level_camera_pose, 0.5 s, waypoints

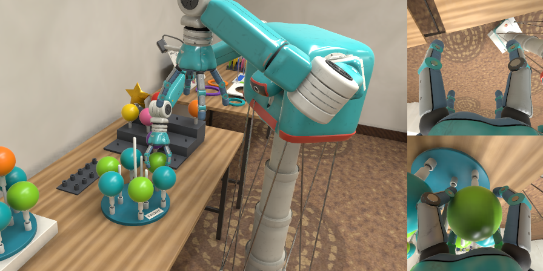R -123 726 1232, 2 92 -38, 74 -27 -61, 81, tips 0 -49 123, 48 0 123, 0 45 123, -46 0 123. L -1 279 749, 0 100 0, -25 0 97, 126, tips 0 73 123, 73 0 123, 0 -73 123, -73 0 123. Base. Camera 1602, 3 43 90, 100 -7 0
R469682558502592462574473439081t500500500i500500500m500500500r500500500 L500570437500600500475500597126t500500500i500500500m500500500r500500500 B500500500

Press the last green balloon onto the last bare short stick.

R469681558502592462574473439091t500494500i506500500m500506500r494500500
